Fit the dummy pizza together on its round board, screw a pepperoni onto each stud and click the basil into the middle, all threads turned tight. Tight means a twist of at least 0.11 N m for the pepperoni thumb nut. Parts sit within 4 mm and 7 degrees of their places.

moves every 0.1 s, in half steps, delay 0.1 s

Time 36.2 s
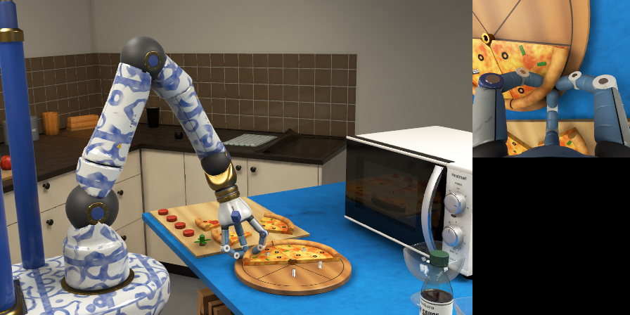C513 R506639585530594484414534539018t500478632i511509631m489509631e451515562

R500484500t500498500i503501500m497501500
R500470500500498500500t500497500i503501500m497501500
R497450503499488501500t500494500i509504501m491504501
R493436507500478506500t500497500
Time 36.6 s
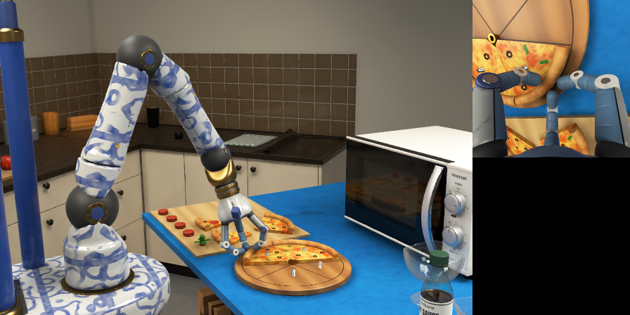C513 R506635585530594484414534537025t500475632i515510631m486510631e446513559

R482442525509466511500i507503501m493503501
R470458543520458514500t500501500
R458476568523454511500i502500500m498500500
R448488586520452508500
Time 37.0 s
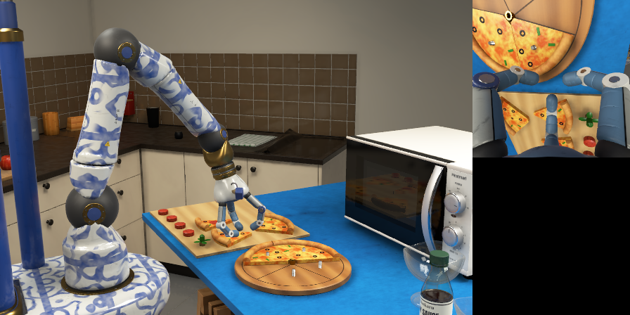C513 R501624592527596500405526516037t500473632i523514633m478514632e436510553

R440500601507454501500
R438510606497454494500
R444532591491454489500
R459548566493458487500
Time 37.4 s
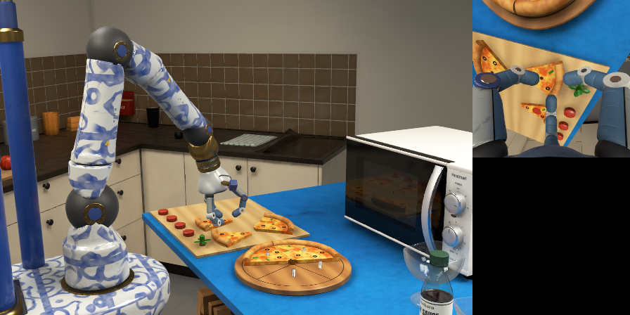C513 R489624613526596511405527484038t500473632i523513632m477513632e437511558

R478550537494466492500
R492540514496476496500
R499522501497488497500
R499506499500496500500
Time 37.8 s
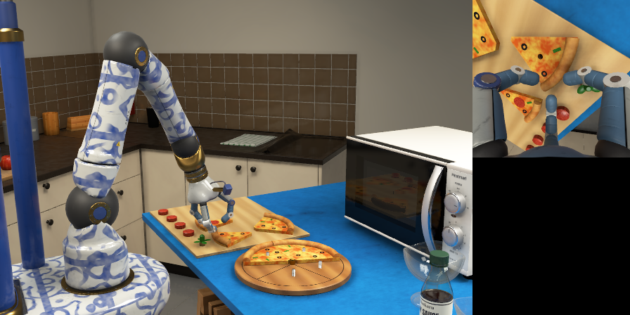C513 R484634620528595512413531462038t500473632i523513632m477513632e443513563

hold
R501500499500500500500
hold
hold
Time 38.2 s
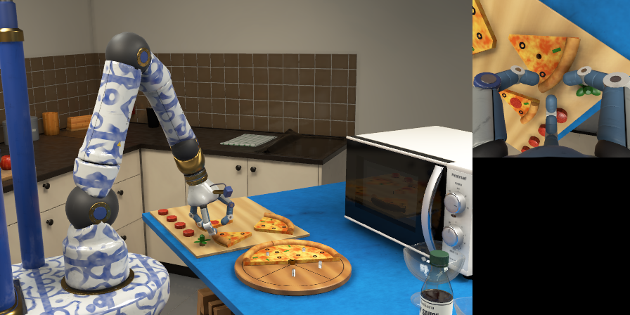C513 R484634620528595513413531461038t500473632i523513632m477513632e443513563

R501508482501498501500
R502516469503498503500
R502520477503498503500
R501520493
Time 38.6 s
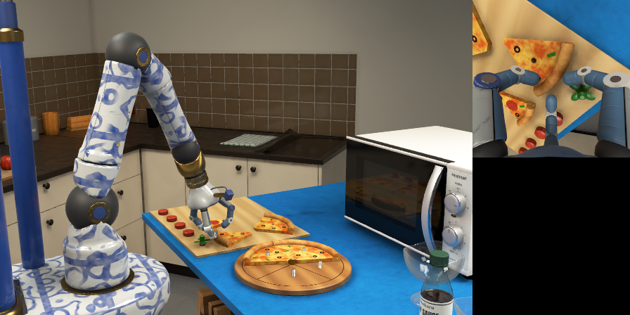C513 R484636616527595514413531461038t500473632i523513632m477513632e443513562

R500518500
R500514500
R500510500
R500508500
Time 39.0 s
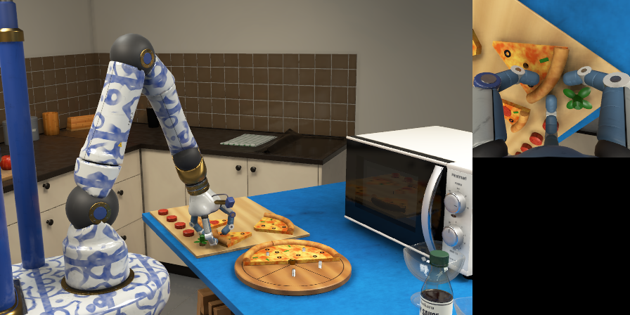C513 R485640615527595514413530461038t500473632i523513632m477513632e446514565

hold
hold
hold
Rt500506500i496498500m504498500
hold
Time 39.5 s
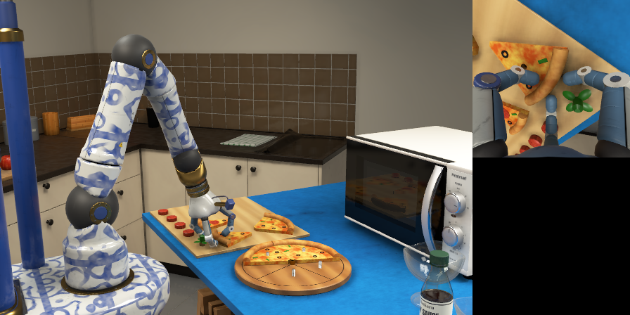C513 R485641615527595514413530461037t500473632i523513632m477513632e446514565

Ri496498500m504498500
Rt500503500i496498500m504497500
Ri496498500m504497500
Rt500503500i496498500m504498500
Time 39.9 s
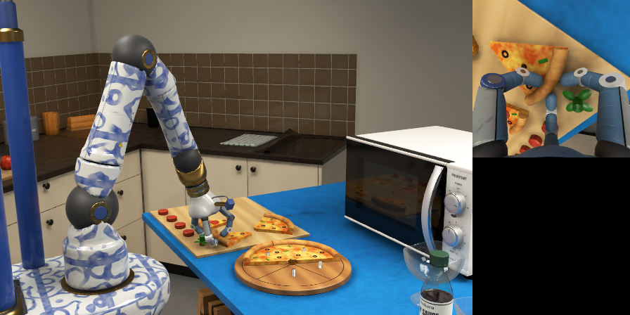C513 R485641615527595514413530461025t500479633i518511632m482510632e446514565

Rt500498500i496498500m499500500
Rt500500499i499499499m502499499
Rt500504497i496496496m506496496
Rt500508496i493495494m510494494
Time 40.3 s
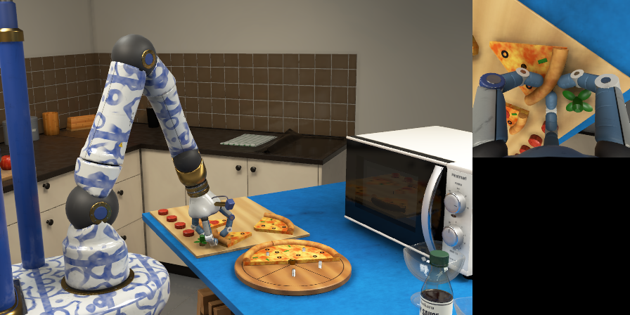C513 R485641615527595514413530461021t500479632i515509632m485509632e446514565

R500496500t500508496i492494494m509494494
R500490500t500509496i492493495m507493495
R500482500
R501474499i496493496m503492496
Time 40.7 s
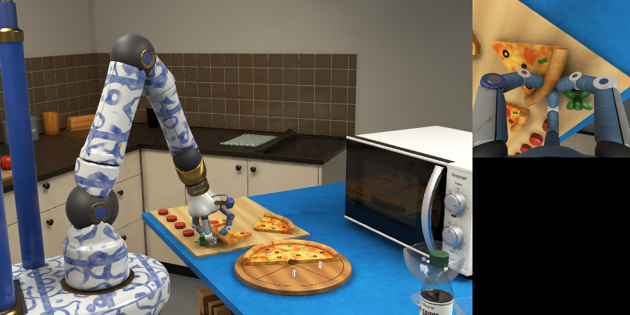C513 R485639616527595514413530461016t500480632i510509631m490509631e445514564

R501464499t500508496i497492496
R499458499
R499464499
R500482500i499491496m502491496
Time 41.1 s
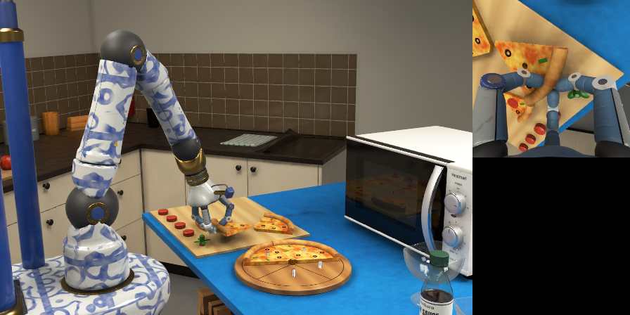C513 R485632615527595514413530461016t500480632i510509630m490509631e441512560

hold
hold
Rt500509495i499492497m500491497
R500492500504514501500
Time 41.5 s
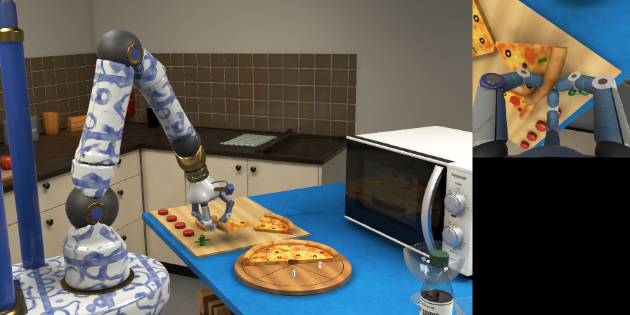C513 R485631615527595514413530461016t500479632i510509630m490509630e439511559

R501480499511538505500
R514470488519564512500
R539468471523586522500i500491497
R562472455523598531500
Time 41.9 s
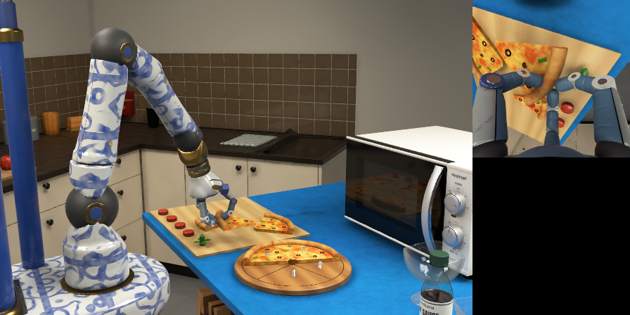C513 R488625613524596514403524505015t500479632i510509631m490509631e436510556

R576482443522602535500t500510494i501491497m499491497
R582488440516602535500
R585490437514602535500
R585492437509602534500
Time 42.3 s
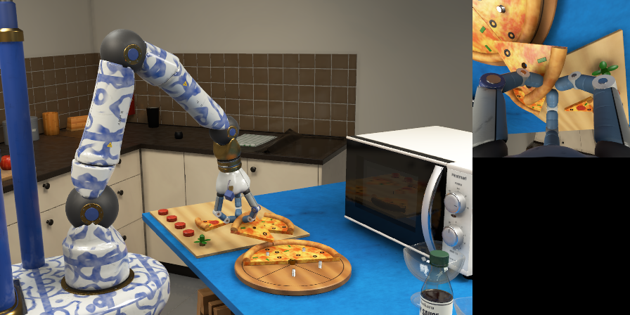C513 R505622600509598515431495572017t500479632i511508631m489508631e446512554

R585494437505602535500
R585496437499604535500
R586500438495604534500
R585502437492602534500
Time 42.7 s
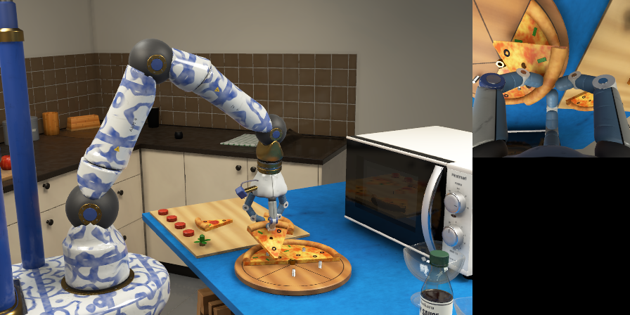C513 R523621587493599515504485599017t500479632i511508631m489508631e461519553

R583504438488602536500
R583506438483602536500
R585508440478602535500
R585510440474602533500
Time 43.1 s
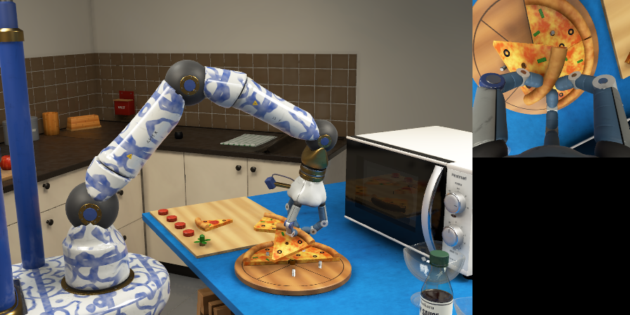C513 R538622576479596516565502576017t500479632i511508631m489508631e475528553

R583512441471600533500
R575520450468598531500
R557534463464598526500
R535540478467586521500
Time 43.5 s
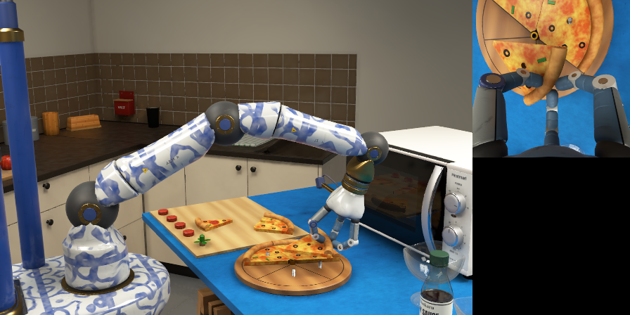C513 R556627563465592516593536500017t500479632i511508631m489508631e498556553

R515536490475566512500
R504524496485542505500
R499510501493518502500
hold
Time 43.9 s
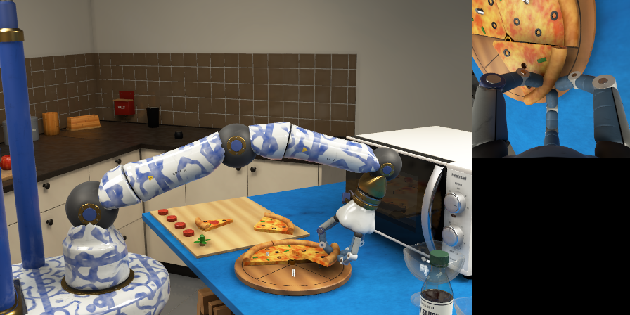C513 R558632562463592516585540465017t500479632i511508631m489508631e500562553

hold
hold
hold
R507502496500500494500
R514504494500500492500
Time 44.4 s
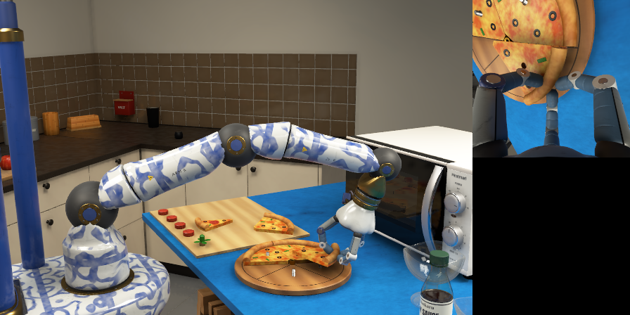C513 R558633562464592516585539465017t500479632i511508631m489508631e500562553

R510506496
R503508500500500497500
R500510500
R500510500
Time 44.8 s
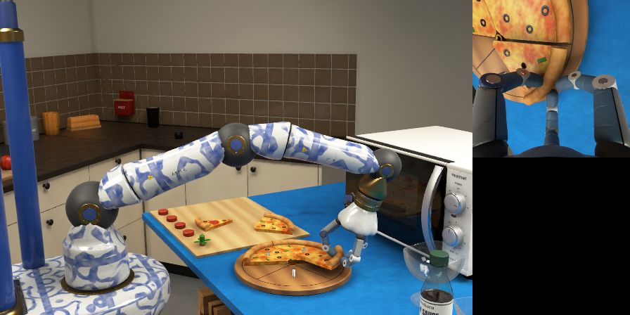C513 R560634561467593516586536465017t500479632i511508631m489508631e500562553

R500512500
R499514501
R499514501501500501500
R500514500
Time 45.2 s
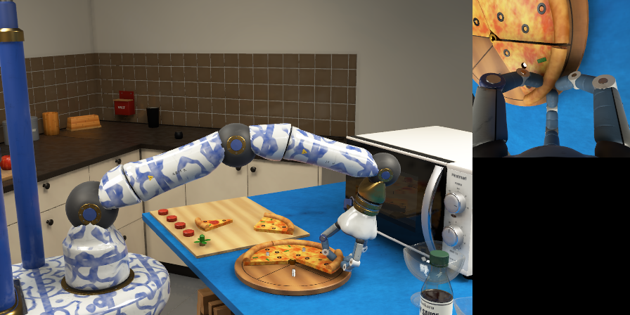C513 R560637561467593516586536465017t500479632i511508631m489508631e500563553

R501512499500500503500
R500510500502500504500
R500506500
Rt500511493i500492497m500491497
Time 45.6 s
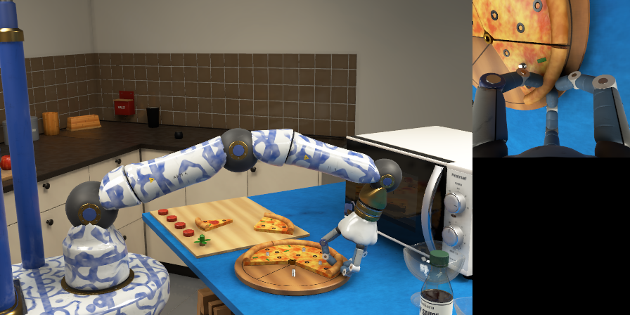C513 R560639561465592517585538465017t500479632i511508631m489508631e501565553

hold
hold
R500500500t500506497i500497499m501497499
Rt500500501i499500500m501500500
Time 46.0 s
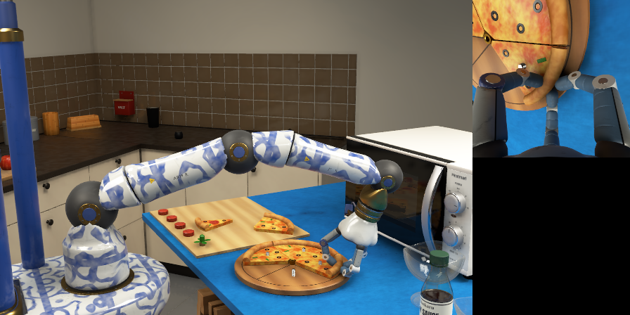C513 R560639561465592517585539465016t500479632i511508631m489508631e502566552

R500498500t500499500i501500500m499500500
R500492500t500498500i502501500m498501500
R500472500t500498500i503501500m497501500
R500448500t500497500i503501500m497501500
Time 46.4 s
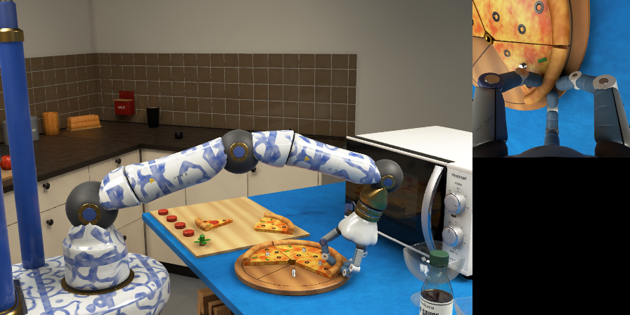C513 R560638561465592517585539465020t500477632i513509631m488509631e501565552

R500432500t500494500i509504501m491504501
R499432501t500496500m491504501
R499454501t500499500i507503501
hold
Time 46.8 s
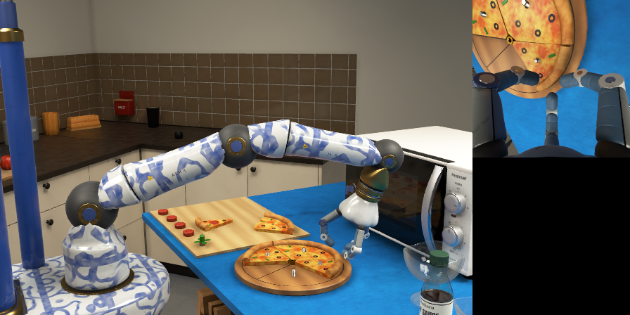C513 R560625561466592517586538465035t500472632i521513632m479513632e500562552

Rm498500500
hold
hold
B500508500
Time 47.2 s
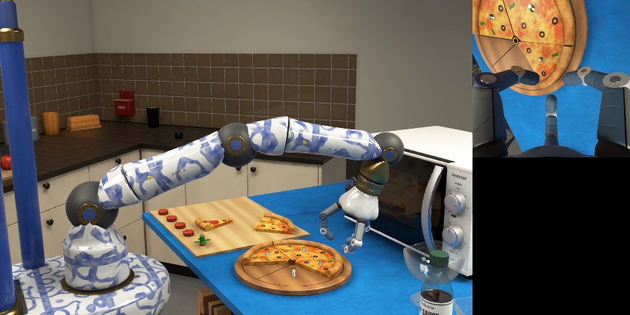C513 R560624561465592517585539465037t500473632i523514632m477513632e500562552

B500520500
B499533500
B499542500
B499545500
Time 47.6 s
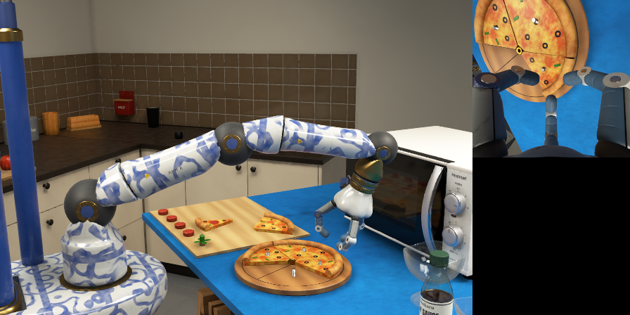C513 R555624570465592517585539465037t500473632i523514632m477513632e495562563

B500542500
B500534500
B500522499
R501500496
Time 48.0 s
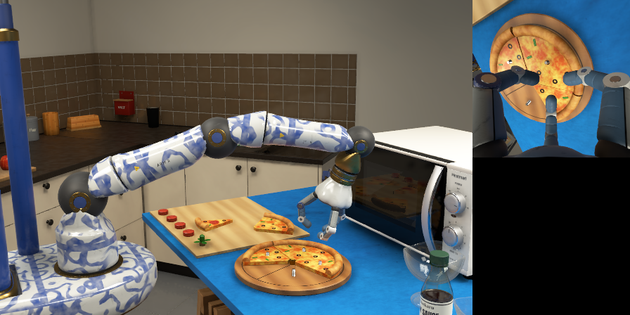C513 R548624585465592517585539465037t500473632i523514632m477513632e489562576

hold
hold
hold
hold
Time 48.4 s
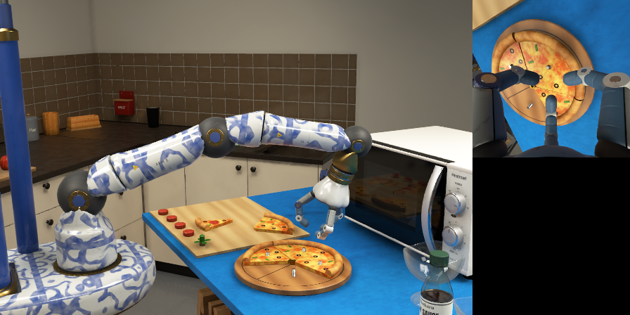C513 R548624585465592517585539465037t500473632i523514632m477513632e489562576

hold
R499498507501496490500
R495496517502490480500
R491492527502486469500
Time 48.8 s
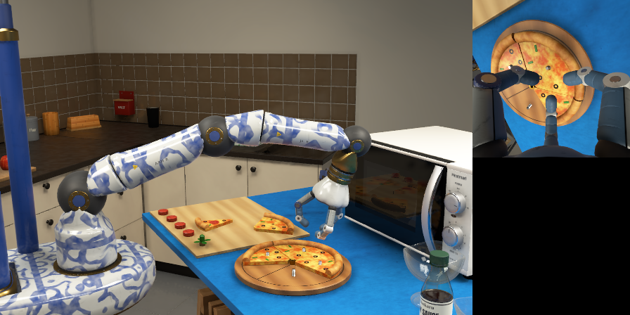C513 R548624586467593517587537466037t500473632i523514632m477513632e487559577

R490490534502484460500
R488490536500482456500
R487490537500480456500
R487492540497480456500
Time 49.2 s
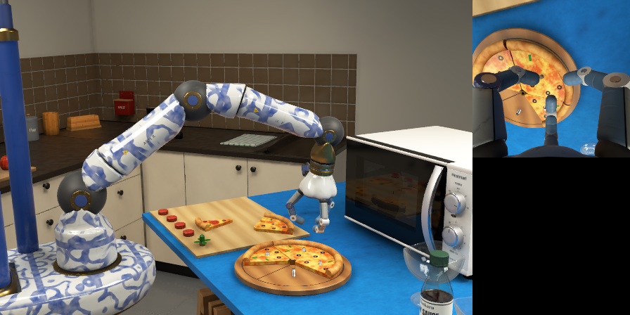C513 R547623593491598515596512477037t500473632i523514632m477513632e474539582

R487494546496482458500
R486494558496482458500
R485494571493482461500
R481494592491480469500
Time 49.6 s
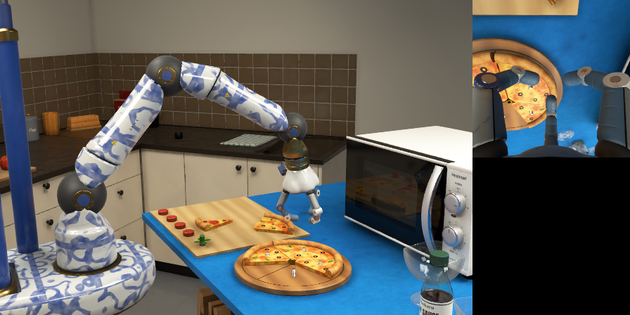C513 R545622603520597514598481490037t500473632i523514632m477513632e459526585

R477498611490480485500
R479502612487480505500
R483506602484480523500
R489506584482480533500
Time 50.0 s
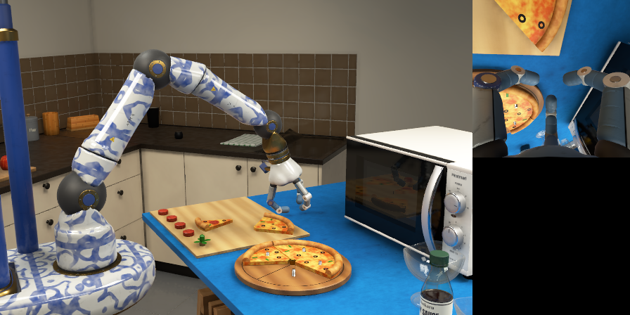C513 R540621624530595510595470507037t500473632i523514632m477513632e453524595

R492508567483480536500
R493510557484480537500
R493516551484478537500
R496534545488478533500
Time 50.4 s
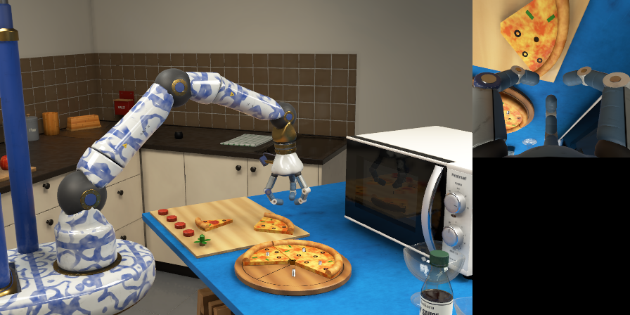C513 R537623641501600499597500526038t500473632i523514632m477513632e468543608

R495550537492480528500
R498550520496484518500
R499538507500488508500
R499518499501494501500
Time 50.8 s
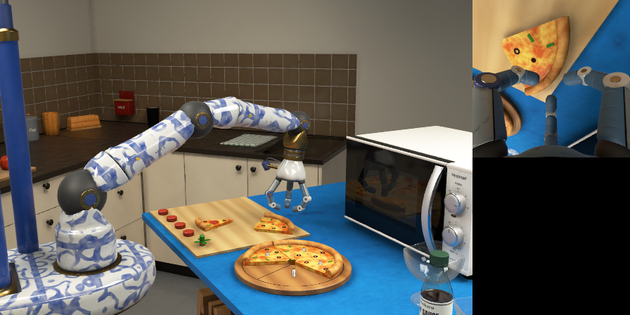C513 R536632647484598493591517537037t500473632i523514632m477513632e475558612

hold
hold
R500500500
R500504500
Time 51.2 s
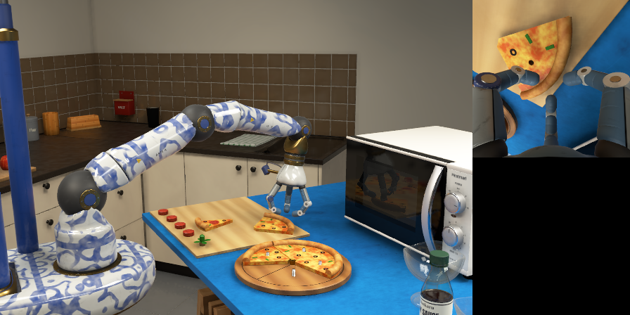C513 R536634647484598493590518540037t500473632i523514632m477513632e476559612

R503516503503498500500
R506530503504498501500
R504530501
R501522501
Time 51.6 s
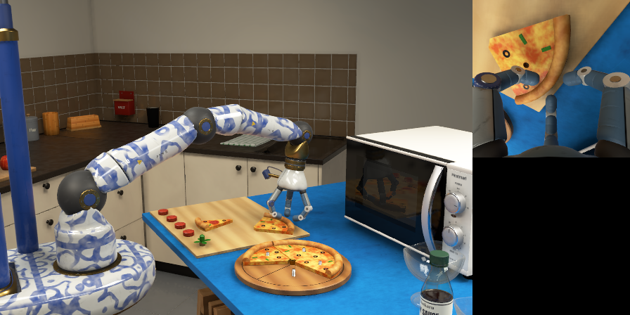C513 R536638647483598494590518541037t500473632i523514632m477513632e477561612

R500514500
R500510500
hold
hold
